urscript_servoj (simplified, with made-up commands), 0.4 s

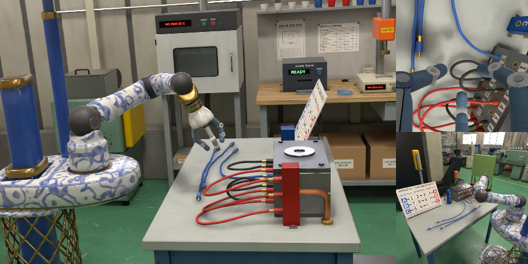R joints -57 81 -106 125 97 95 -50, 511 -4 1011, 40 11 -91, 88 -32 35, 48, tips 0 -32 146, 28 16 147, -28 16 147. Torso joints 559. Base. Camera 535 -1761 1525, -4 97 -26, 100 3 -6
servoj([-0.9892, 1.4055, -1.8564, 2.1733, 1.7001, 1.6665, -0.8729])
rq_move(168)
set_thumb([0.000, -0.032, 0.146])
set_index([0.028, 0.016, 0.147])
set_middle([-0.028, 0.016, 0.147])
set_torso([0.559])
set_base([0.000, 0.000, 0.0000])

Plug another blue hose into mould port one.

servoj([-1.0248, 1.4754, -1.8820, 2.1334, 1.6247, 1.6848, -1.2318])
set_base([0.000, 0.000, 0.0003])
